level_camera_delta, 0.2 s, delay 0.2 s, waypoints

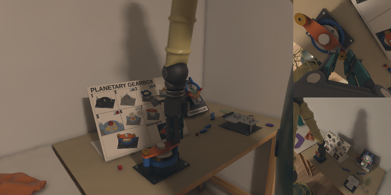R 92 329 689, 0 100 1, 43 -1 90, 22. Base. Camera 431, -1 26 97, 100 3 0

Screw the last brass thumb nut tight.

R499500499500551501478 B500500500
